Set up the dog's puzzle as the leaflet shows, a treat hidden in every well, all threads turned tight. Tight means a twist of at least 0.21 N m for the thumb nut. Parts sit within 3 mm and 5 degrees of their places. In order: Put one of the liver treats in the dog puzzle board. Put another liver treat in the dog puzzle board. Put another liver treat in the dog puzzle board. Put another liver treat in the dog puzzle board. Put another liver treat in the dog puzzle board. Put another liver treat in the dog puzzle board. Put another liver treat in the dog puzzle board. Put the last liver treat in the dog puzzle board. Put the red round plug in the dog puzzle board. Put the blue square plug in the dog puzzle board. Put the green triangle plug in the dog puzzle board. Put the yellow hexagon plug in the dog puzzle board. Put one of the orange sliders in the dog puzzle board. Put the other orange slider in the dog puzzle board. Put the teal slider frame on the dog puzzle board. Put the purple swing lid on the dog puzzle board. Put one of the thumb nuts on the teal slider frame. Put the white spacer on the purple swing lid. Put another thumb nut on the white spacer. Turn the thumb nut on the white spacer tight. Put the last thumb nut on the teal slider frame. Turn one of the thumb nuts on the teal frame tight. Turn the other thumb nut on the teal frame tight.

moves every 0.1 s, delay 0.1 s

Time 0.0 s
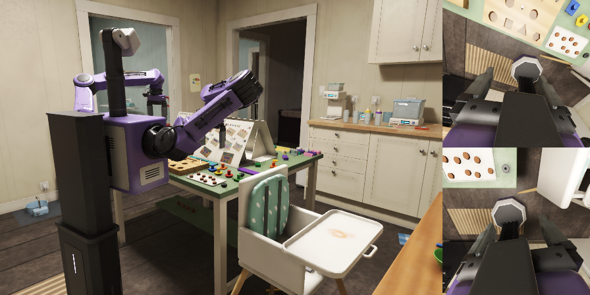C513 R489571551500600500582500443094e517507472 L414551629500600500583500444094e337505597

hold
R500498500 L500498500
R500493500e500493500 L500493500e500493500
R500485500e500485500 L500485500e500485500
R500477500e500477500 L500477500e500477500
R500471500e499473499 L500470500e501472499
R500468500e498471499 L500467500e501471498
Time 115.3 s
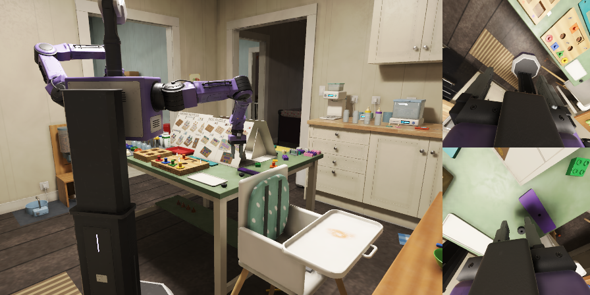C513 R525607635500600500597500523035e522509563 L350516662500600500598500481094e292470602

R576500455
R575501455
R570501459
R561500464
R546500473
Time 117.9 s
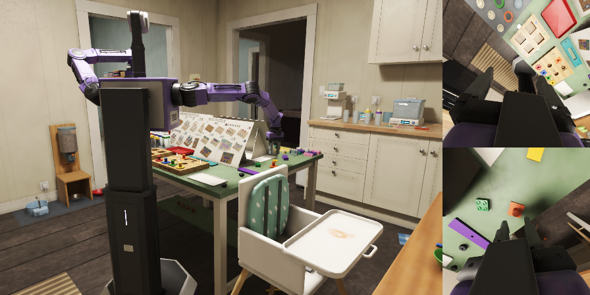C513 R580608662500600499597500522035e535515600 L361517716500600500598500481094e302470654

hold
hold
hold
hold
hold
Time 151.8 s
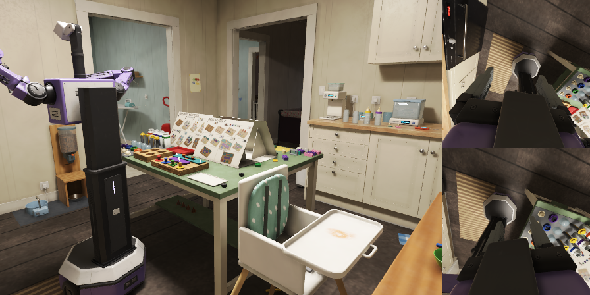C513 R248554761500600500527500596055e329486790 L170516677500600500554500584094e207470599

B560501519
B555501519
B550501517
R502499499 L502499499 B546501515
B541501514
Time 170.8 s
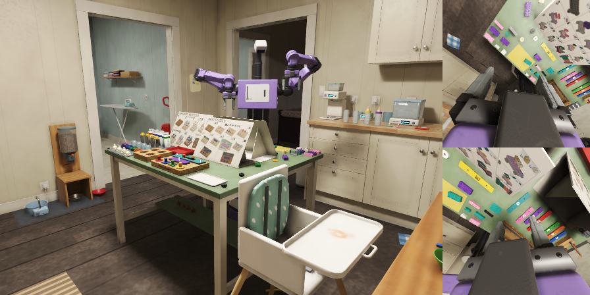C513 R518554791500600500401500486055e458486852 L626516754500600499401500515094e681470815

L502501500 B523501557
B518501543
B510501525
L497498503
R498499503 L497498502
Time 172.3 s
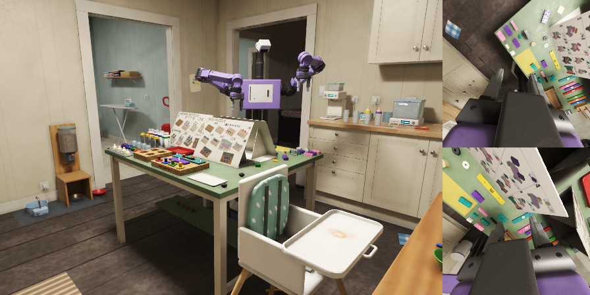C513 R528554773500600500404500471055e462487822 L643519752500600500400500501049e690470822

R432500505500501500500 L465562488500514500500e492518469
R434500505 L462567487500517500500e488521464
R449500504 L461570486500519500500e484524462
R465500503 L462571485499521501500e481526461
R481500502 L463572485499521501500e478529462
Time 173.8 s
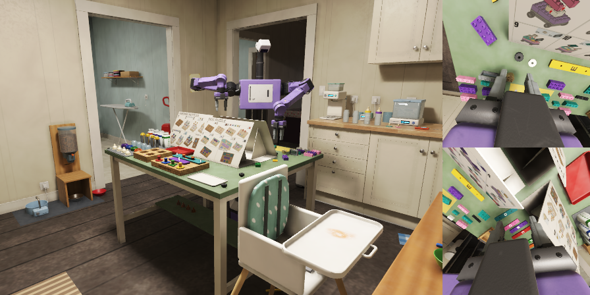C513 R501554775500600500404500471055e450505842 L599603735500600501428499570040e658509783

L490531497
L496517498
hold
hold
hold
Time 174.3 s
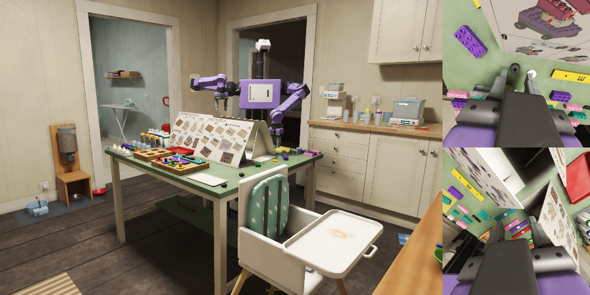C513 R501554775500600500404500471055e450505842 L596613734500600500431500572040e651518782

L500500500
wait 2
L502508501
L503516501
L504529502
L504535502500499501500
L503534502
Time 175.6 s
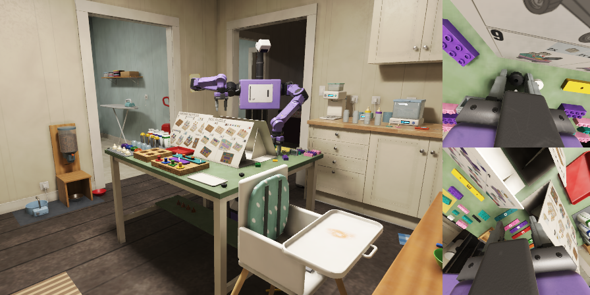C513 R501554775500600500404500471055e450505842 L597627734500600500431500572040e649527782

hold
L500500500500500500483
hold
hold
hold
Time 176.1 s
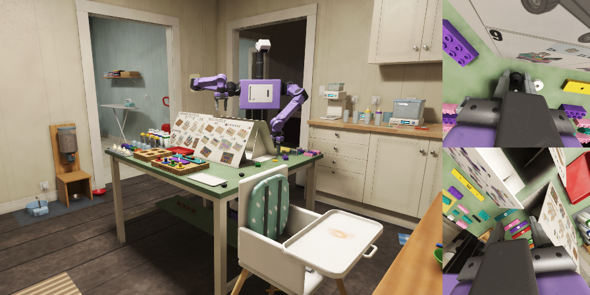C513 R501554775500600500404500471055e450505842 L597627734500600500431500572029e649527782

hold
L501500500500500500492
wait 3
L500492500
L500482500
L501462502500499500500
L504446505500498500500e521462500
L510434511501494500500e529453504
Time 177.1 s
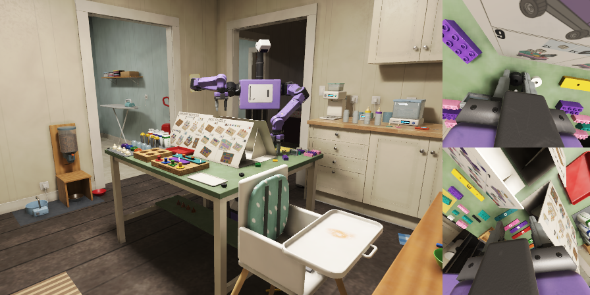C513 R501554775500600500404500471055e450505842 L597622734500600499431500572029e650523782

L517430519501490500500e536449509
L526432528501487500500e543447516
L532435535501485500500e546449522
L536439539501484500500
L536440541501484500500
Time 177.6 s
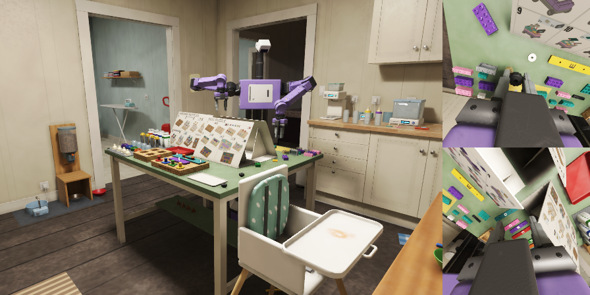C513 R501554775500600500404500471055e450506842 L604595742499600499422500562029e666502786

L537441541502484499500
L536441541502484499500e543464543
L536442541502484499500e542471547
L536443540501485500500e541477550
L533448537501487500500e535482548
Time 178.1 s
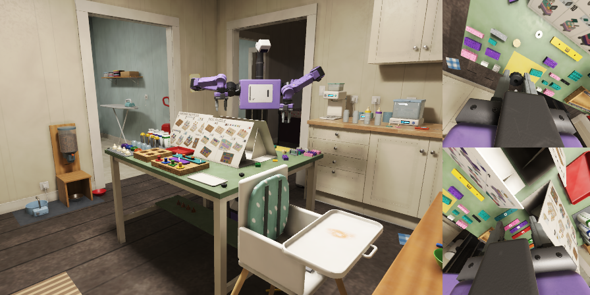C513 R501554775500600500404500471055e450506842 L619571758499600499410500543029e685485803

L528455532501490499500e529488543
L521467524e520493532
L514478516
L508488508
hold
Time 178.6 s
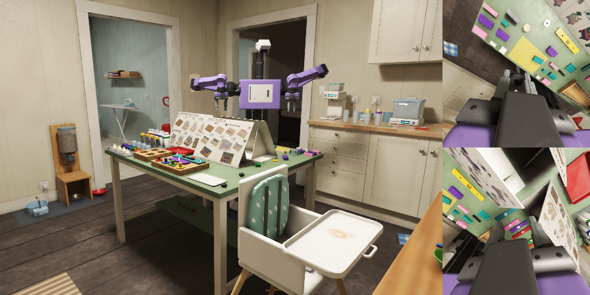C513 R501554775500600500404500471055e450506842 L630554770500600499405500531029e696481819

L501498501
hold
hold
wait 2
R508504501500500500483 L509500501
R519509503 L521500502
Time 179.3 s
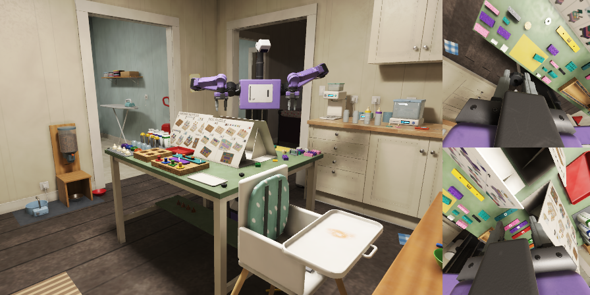C513 R501554775500600500404500471055e450505842 L631552771500600500405500531029e697480820

R537519505 L541500503
R553528506e514477468 L558500504e535535537
R566535504500502500500e523471453 L566500505
R573539501500504500500e533470441 L563501506501499500500
R575541495499507499500e544473433 L549501504
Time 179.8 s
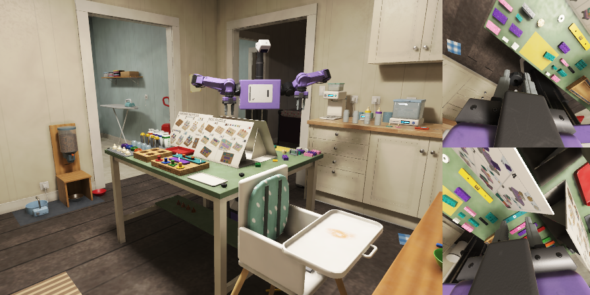C513 R518563777499600500404499473038e454498832 L650552773499600499405499531029e707490831

R573543488499509499500e553481430 L533501503
R570543480499510498500e560492431 L518500501
R568543472499511498500e565502435
R566542465499511498500e567512442
R564542460499511498500e568522449
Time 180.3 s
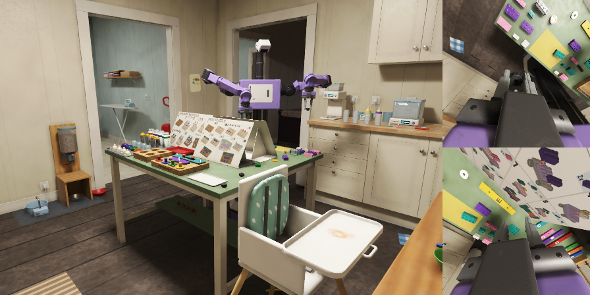C513 R547581770499600500401499486038e476490804 L661552774500600500405500530029e713501839

R563542457499511498500e567528457
R563542457499511499500e569533464
R564542460499511499500e570535472
R564542465499511499500e570541479
R559541472499509499500e564542487
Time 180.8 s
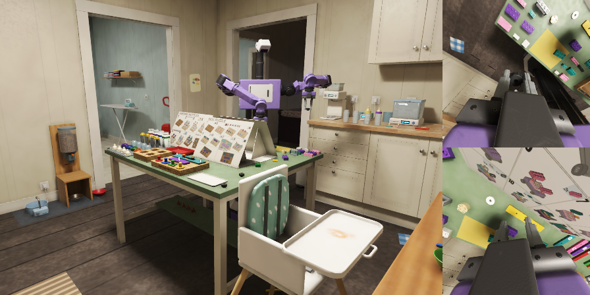C513 R572598753499600501400499501038e504501786 L661552774500600500405500530029e713500839

R550539479498506499500
R534533487498504499500
R519525493
R508515496
R502507498499500499500
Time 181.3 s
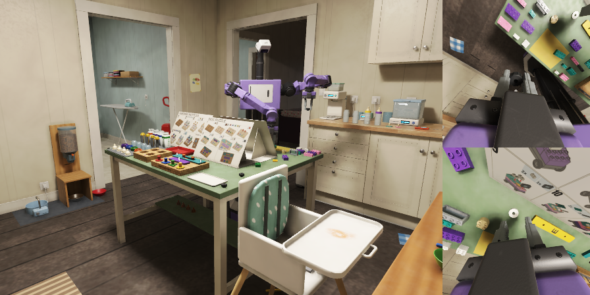C513 R589612746499600501400499508038e525515782 L661552774500600500405500530029e713501839

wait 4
R500500500
hold
hold
R501508501
R502517501
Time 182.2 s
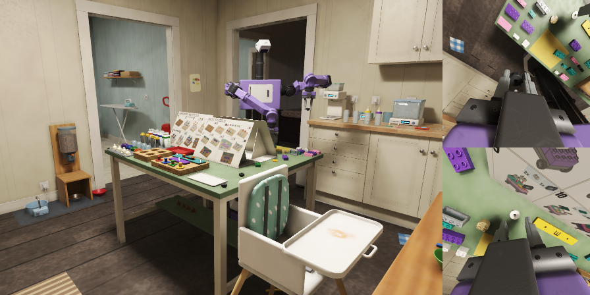C513 R589613746500600500400500508038e526517782 L661552774500600500405500530029e713501839

R503530502e508523502
R503538502
R502536502
R501528501
hold
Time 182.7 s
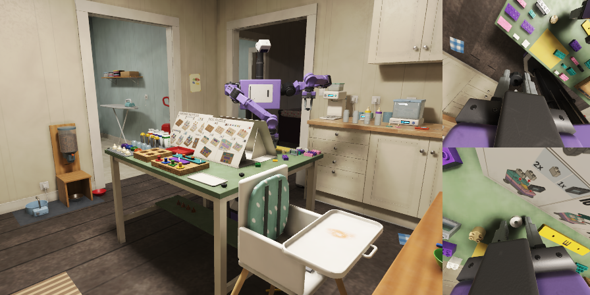C513 R590626746500600500400500508038e530525783 L661552774500600500405500530029e713501839

R500507500
hold
hold
hold
R500500500500500500462
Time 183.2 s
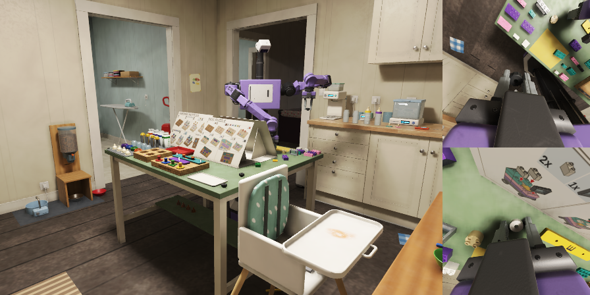C513 R590629746500600500400500508038e531528784 L661552774500600500405500530029e713501839

hold
hold
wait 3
R500490501
R499478501
R496457501e484469495
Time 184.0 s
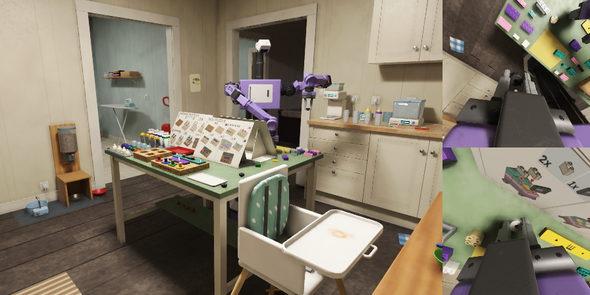C513 R590627746500600500400500508027e531527784 L661552774500600500405500530029e713501839

R491440504500498500500e475458495 Le500500500
R478430509500495500500e460448498
R466429515501492500500e450446503
R452434521501490500500e441449509
R444438525501489500500e435453517
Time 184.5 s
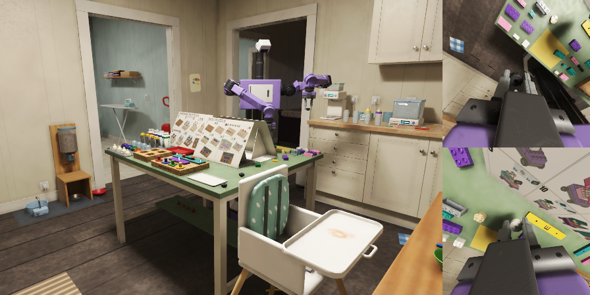C513 R583603749500600499400500503027e519510783 L661553774499600500405499530029e713501839

R440442527501488501500e433458524
R439443528501488501500e433463531
R439444528502488501500e435469537
R438444528501488501500e435475544
R438444528501489501500e437481550
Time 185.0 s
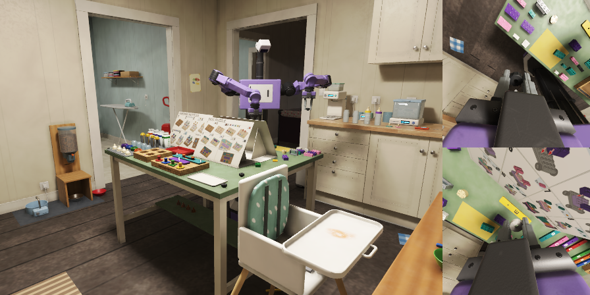C513 R559579760501600499401501486027e491492793 L661552774500600500405499530029e713501839

R439445527501489501500e441488554
R443449525501491501500e450495552
R451456522502492501500
R463467517 L500500500
R475478511
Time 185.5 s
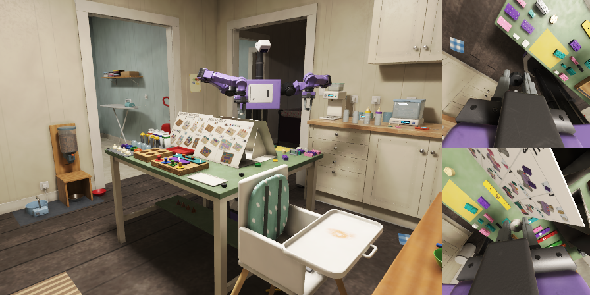C513 R536558770501600499404501473027e468488814 L661552774500600500405500530029e713501839

R486488506
hold
R497498501
hold
hold
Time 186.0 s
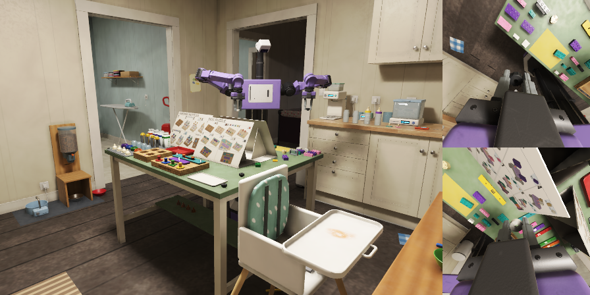C513 R531554772500600500404500472027e463488820 L661553774500600500405500530029e713501839

hold
hold
hold
B497500502
B493500505
B487500511
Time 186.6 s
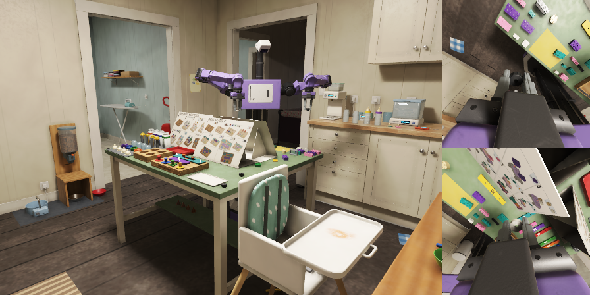C513 R531554773500600501404500472027e463488821 L661553774500600500405499530029e713501840

B482500518
B476499525
R501499502 B471499531
L501500502 B465498535
R501499501 B461498539
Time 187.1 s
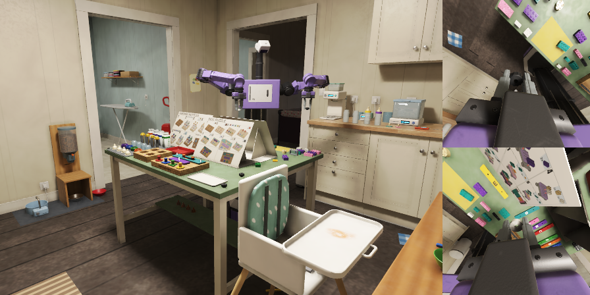C513 R535554783500600501405500468027e465488828 L665553789500600500403500526029e714501854

B456497542
L500499502 B452496543
B447496545
B443495544
R500500501 B440495545
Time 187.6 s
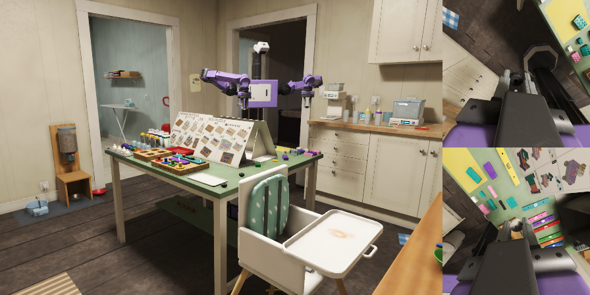C513 R547554802500600501410500456027e471488837 L674553826499600500401499513029e715501895

B437495545
B433495545
B430495546
B429495546
B427495546
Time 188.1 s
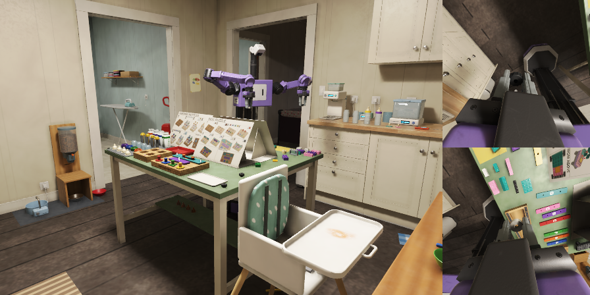C513 R558554832500600501420500441027e477488852 L679553878499600500400499495029e707501952

B425495547
B424495547
B424495548
B424495548
B424495548
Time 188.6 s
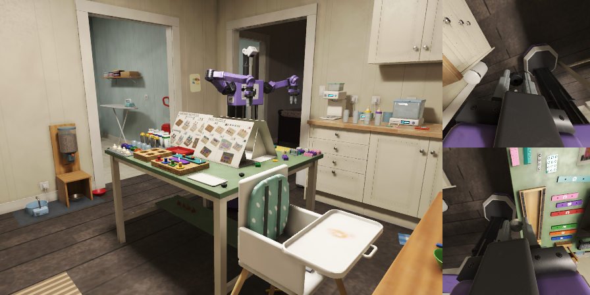C513 R562554868500600500432500426027e479488872 L672553936499600500403499477029e686501999

B424495548
B425496547
B427496545
B428496544
B430497543
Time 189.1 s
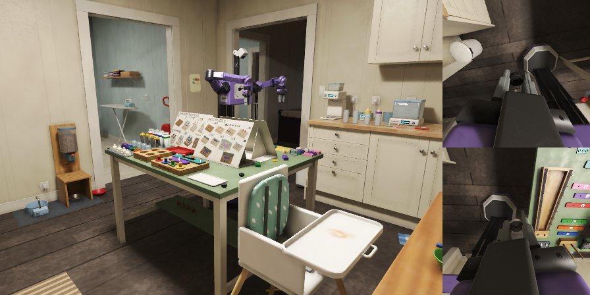C513 R560554904500600500447500415027e477488892 L655553991500600500409499459029e654501999

B433497540
R499500499 B436497539
B439498538
B442498534
B446498533
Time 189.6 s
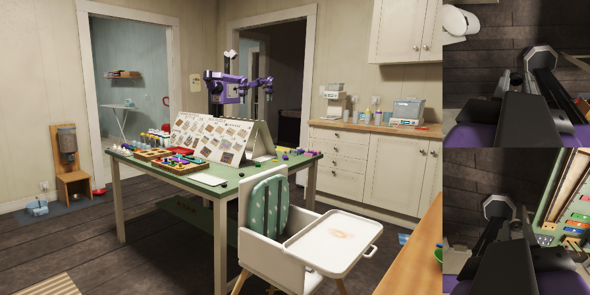C513 R551553934500600500462500408027e472488909 L632553999500600500417499445029e617501999

B450499530
B454499526
B458499524
B463499523
B469500518
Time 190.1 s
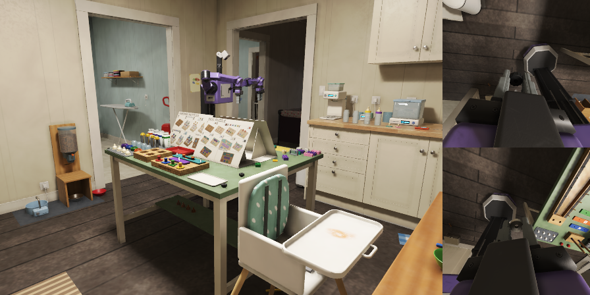C513 R543554955500600500473500404027e467488921 L611552999500600500424500435029e585501999

L501500498 B474500514
R501501498 B479500512
B484500510
B489500507
hold
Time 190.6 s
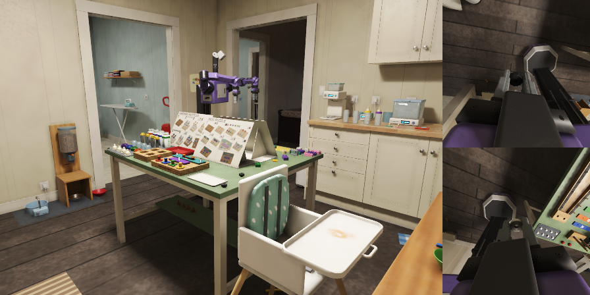C513 R537554963500600500478500403027e462488927 L600552999500600500427500431029e569501999

hold
hold
hold
hold
hold
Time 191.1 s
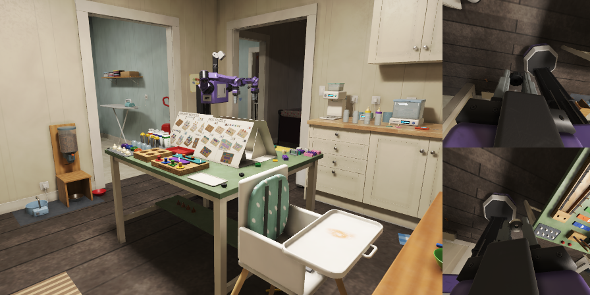C513 R537554964500600500478500402027e462488928 L600553999499600500427500431029e567501999

hold
hold
hold
hold
B500500496
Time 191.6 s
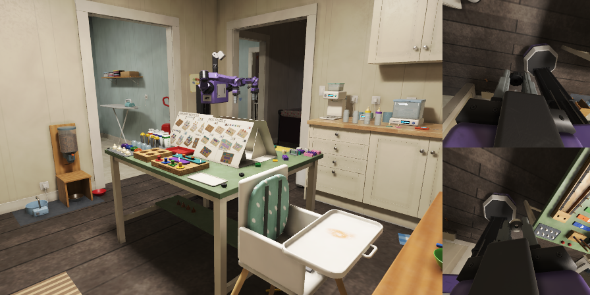C513 R537554964500600500478500402027e462488928 L599553999500600500428500431029e567501999

B499500491
B498500484
B497500478
B497500472
R499500499 B496500467
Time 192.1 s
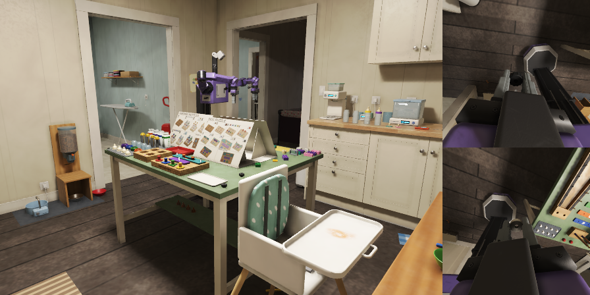C513 R532554961500600500473500404027e457488929 L599553999500600500424499435029e570501999

L500500499 B495500462
B495500457
B494500451
R499500500 B493500447
B493500442
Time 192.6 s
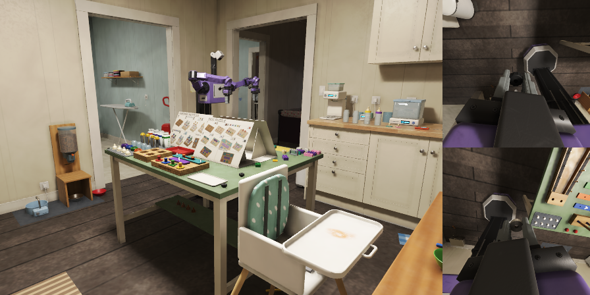C513 R514554955500600500459500409027e436488934 L598553999500600500415500447029e581500999

L499499500 B493500438
B492501433
B491501429
R499500500 L499500499 B491501426
B491501423
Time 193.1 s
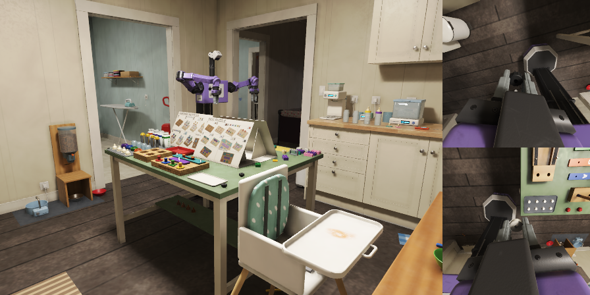C513 R485554951500600500438500421027e405488949 L591552999499600500405500469029e594500999

B490501420
B490501418
B490501416
B489501414
B489501412
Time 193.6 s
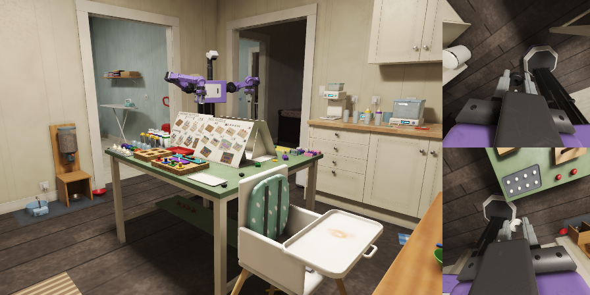C513 R450554956500600500418500443027e373488977 L572553997500600500400500498029e601500999

R499499501 B489501411
B489501410
B489501411
B490501411
B490501412
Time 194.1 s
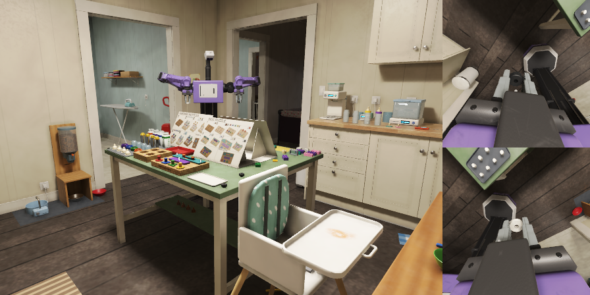C513 R414554973500600500404500472027e348488999 L544553973500600500405500530029e598500999

B489501412
B489501414
B490501416
B490501419
B490501421
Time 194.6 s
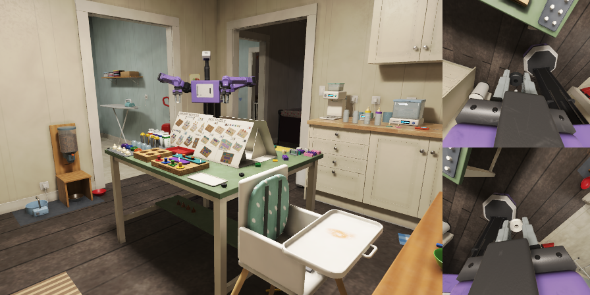C513 R386554999500600500400500504027e338488999 L510552959500600500419500559029e582500999

B491501424
R501500500 B492501427
B492501432
B492501436
L501500500 B493501440
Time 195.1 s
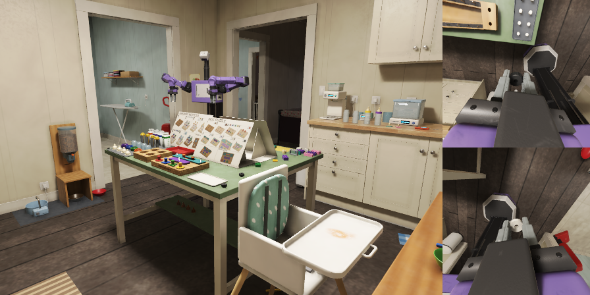C513 R371554999500600500405500530027e341488999 L479553956500600500438500578029e561500983

B493501443
B494501448
L501500500 B494501454
R500500499 B495501459
B496500464
